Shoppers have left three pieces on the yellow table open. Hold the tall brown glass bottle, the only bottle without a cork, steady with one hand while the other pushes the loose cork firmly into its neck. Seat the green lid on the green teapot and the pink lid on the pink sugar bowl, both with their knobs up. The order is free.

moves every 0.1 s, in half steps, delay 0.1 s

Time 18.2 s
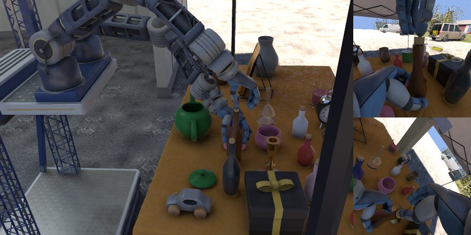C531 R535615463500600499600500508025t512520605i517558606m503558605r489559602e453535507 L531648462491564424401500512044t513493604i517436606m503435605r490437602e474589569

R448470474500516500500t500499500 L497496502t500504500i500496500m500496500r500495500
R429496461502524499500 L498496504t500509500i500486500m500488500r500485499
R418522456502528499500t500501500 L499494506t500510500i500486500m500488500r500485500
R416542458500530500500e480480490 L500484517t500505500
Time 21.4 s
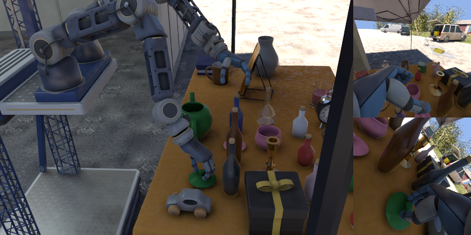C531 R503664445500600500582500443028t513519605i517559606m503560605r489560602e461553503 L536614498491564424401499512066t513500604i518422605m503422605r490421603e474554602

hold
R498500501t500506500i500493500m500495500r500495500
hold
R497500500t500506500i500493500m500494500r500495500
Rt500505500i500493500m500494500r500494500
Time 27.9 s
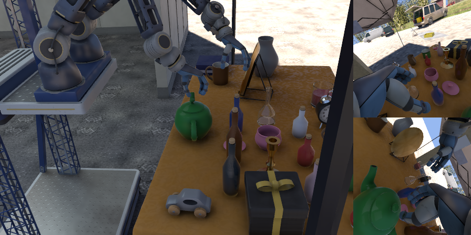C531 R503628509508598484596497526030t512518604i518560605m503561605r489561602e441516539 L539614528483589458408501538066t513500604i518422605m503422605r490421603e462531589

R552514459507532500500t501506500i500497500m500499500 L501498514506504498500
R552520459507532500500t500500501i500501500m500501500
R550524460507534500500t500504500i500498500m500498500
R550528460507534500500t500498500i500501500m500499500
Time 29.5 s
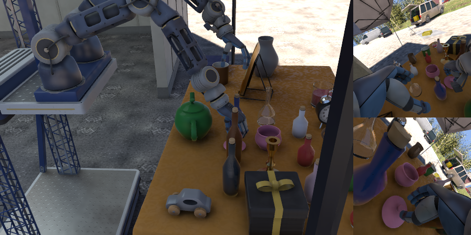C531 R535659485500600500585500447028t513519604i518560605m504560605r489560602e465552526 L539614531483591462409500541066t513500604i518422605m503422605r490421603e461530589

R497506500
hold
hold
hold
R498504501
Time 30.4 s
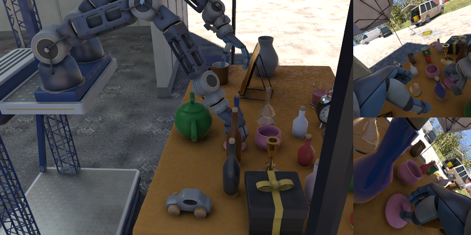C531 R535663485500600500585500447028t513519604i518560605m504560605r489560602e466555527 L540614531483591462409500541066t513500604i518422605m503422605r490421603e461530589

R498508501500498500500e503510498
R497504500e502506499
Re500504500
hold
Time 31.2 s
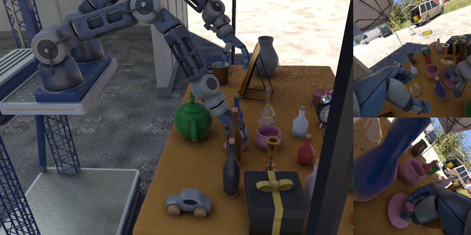C531 R535665486500600500585500448024t513521604i518558605m504558605r489558602e467557528 L540614531483591462409500541066t513500604i518422605m503422605r490421603e461530589

Rt500504500i500495500m500495500r500495500
Rt500504500m500495500r500495500
Rt500504500i500495500m500495500r500495500
Rt500499500i500495500m499500500r500495500
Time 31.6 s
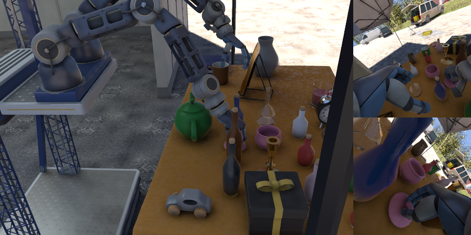C531 R535665486500600500585500448015t513525605i518553605m503552605r489552602e467557528 L540614531483591462409500541066t513500604i518422605m503422605r490421603e461530589

Rt500504498i500498499m500499499
R497494500t501510497i499497499m500498499
R497488500t501513496i499497498
R498472501t501509498
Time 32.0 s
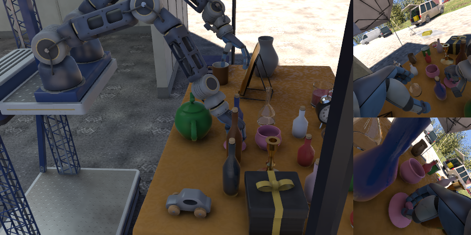C531 R535665485500600500585500448014t513526604i518553605m503552605r489548602e467557528 L540614531483591462409500541066t513500604i518422605m503422605r490421603e461530589

R498458501t500507498i500495498
R500436500m500496499
R504422499i500495499
R522414499500498500500t501508498i500495499m500496498e469444448
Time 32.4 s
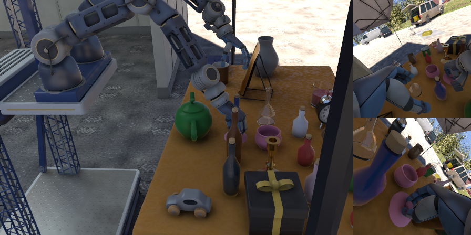C531 R535654485500600500585500448013t513526604i518553605m503552606r489547602e464549525 L540614531483591462409500541066t513500604i518422605m503422605r490421603e461530589

R543418498t501510497i500494498e474464435
R566436498500498500500t501511497i500493498m501496498e489502428
R582454494499498498500e504538435
R584476495e517564452
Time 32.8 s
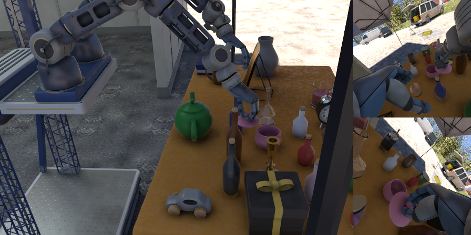C531 R546639485500600500586500449013t513527604i518552605m503551605r489547602e459542512 L539614531483591462409500541066t513500604i518422605m503422605r490421603e461530589

R575486494502498499500e523574470
R558494497e522570486
R540496497
R522496499
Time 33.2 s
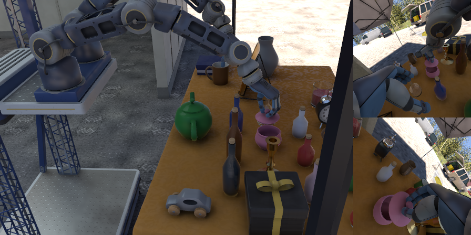C531 R562637484500600500586500450012t513527604i518552605m504552605r489547602e464559505 L539614530483591462409500541066t513500604i518422605m503422605r490421603e461530589

R507498500
R501498502499500498500
hold
hold
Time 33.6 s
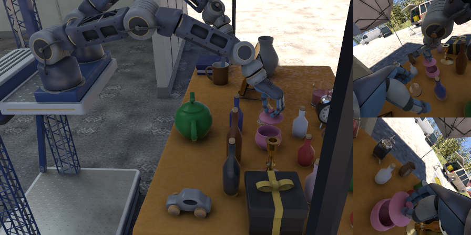C531 R563637483500600500586500450012t513527604i518552605m504552605r489547602e464560505 L539614530483591462409500541066t513500604i518422605m503422605r490421603e461530589

hold
R497510502500500503500
R495524504498500507500
R496534505496500508500
R496534505496500508500
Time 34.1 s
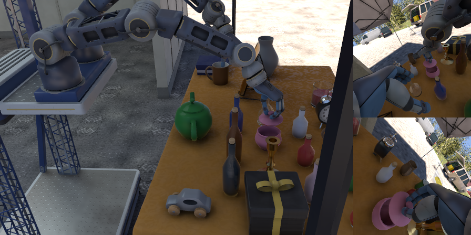C531 R563640484498600499586501450012t513527604i518552605m504552605r489547602e465563505 L540614531483591462409500541066t513500604i518422605m503422605r490421603e461530589

R498532504
R497526502497500502500
R498520501498500501500
R498516501
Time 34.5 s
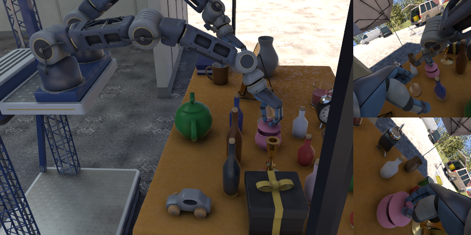C531 R563647484494600497586504450012t513527604i518552605m504552605r489547602e467569507 L540614530483591462409500541066t513500604i518422605m503422605r490421603e461530589

R497512500
R497508500
R498506501
R497506502
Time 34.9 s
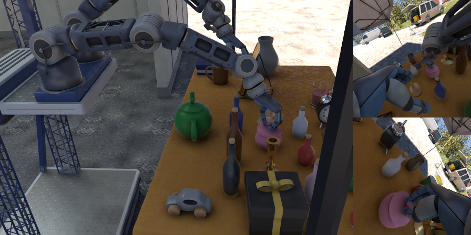C531 R563650484494600497586504450012t513527604i518551605m504552605r489547602e467572507 L539614531483591462409500541066t513500604i518422605m503422605r490421603e461530589

hold
hold
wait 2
R497498502
R497494502498500501500
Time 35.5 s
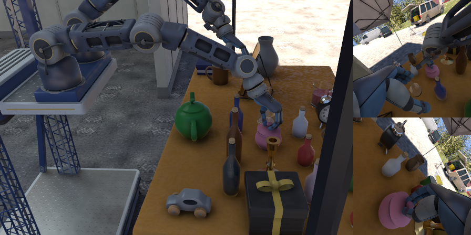C531 R563650484494600497586504450012t513527604i518551605m504552605r489547602e467572507 L539614531483591462409500541066t513500604i518422605m503422605r490421603e461530589

R497492502490500497500
R497494502481500494500t502510497m500495498r500499500
R498498504
R498502501494500499500
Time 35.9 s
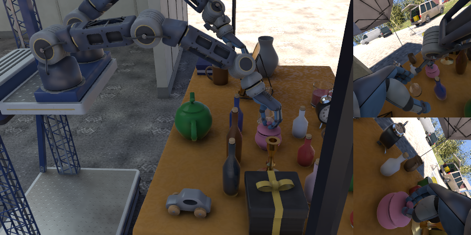C531 R563650485496599488586498450012t513527604i518551605m503551605r489547602e467570510 L540614531483591462409500541066t513500604i518422605m503422605r490421603e461530589

R497504500
R498504501
R497502500
R497500500
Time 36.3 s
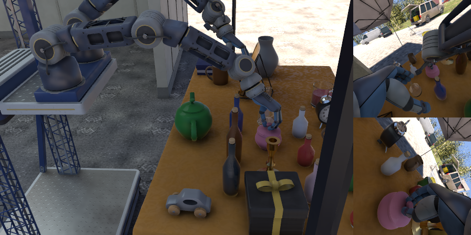C531 R563651484496599487586497450011t514527604i518551605m503551605r489546602e468570511 L540614531483591462409500541066t513500604i518422605m503422605r490421603e461530589

hold
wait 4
R496500501
hold
hold
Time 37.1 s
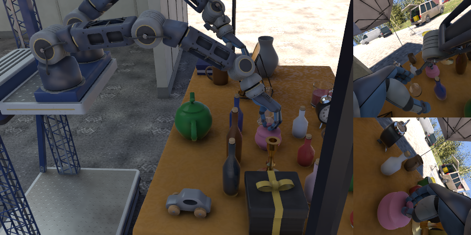C531 R563651484496599487586497450011t514527604i518551605m503551605r489546602e468570511 L539614531483591462409500541066t513500604i518422605m503422605r490421603e461530589

hold
Rt500509498i499496499
R498498501t500504499i500498499m500498499
Rt500499500i500501500m500501500r500501500
R498496501t500497500i500503500m500503500r500503500
R498494501t500496500i500505500m500505500r500505500
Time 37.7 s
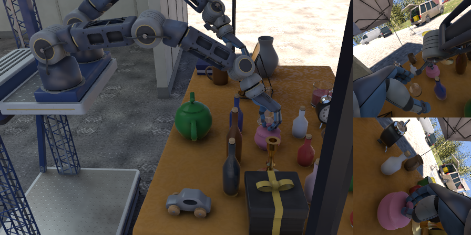C531 R563651484496599487586497450014t514526604i518552605m503552605r489547602e468570511 L540614531483591462409500541066t513500604i518422605m503422605r490421603e461530589

R497490500t500492500i500508500m500509500r500510500
R497476500t500494500r500511500
R499456498t499496500m500504500r500510500
R496436488
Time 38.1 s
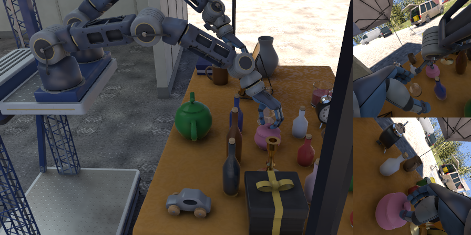C531 R563648484496599487586497450028t513519604i518560605m503560605r489557602e468568511 L540614531483591462409500541066t513500604i518422605m503422605r490421603e461530589

R494422475e486456485
R493422460e484462479
R493434453
R492450456
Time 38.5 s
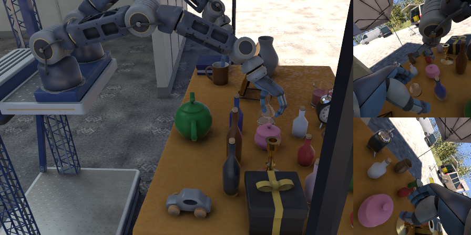C531 R562631476496599487586497450030t513518604i518560605m503560605r489561602e464558506 L539614531483591462409500541066t513500604i518422605m503422605r490421603e461530589

R493464468
R495480484
hold
R498498501
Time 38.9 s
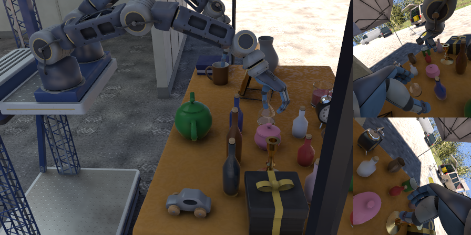C531 R561627472496599487586497450030t513518604i518560605m503560605r489562602e463557503 L540614531483591462409500541066t513500604i518422605m503422605r490421603e461530589

hold
hold
hold
R498498501
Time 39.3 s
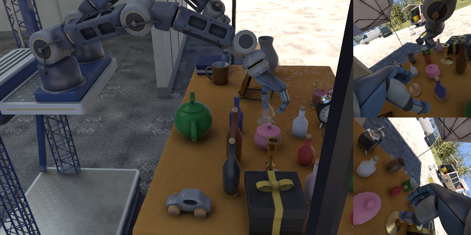C531 R561627472496599487586497450030t513518604i518560605m503560605r489562602e463557503 L539614530483591462409500541066t513500604i518422605m503422605r490421603e461530589

hold
hold
hold
hold
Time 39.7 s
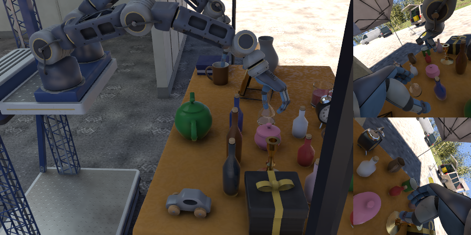C531 R561627472496599487586497450030t513518604i518560605m503560605r489562602e463557503 L539614530483591462409500541066t513500604i518422605m503422605r490421603e461530589

done
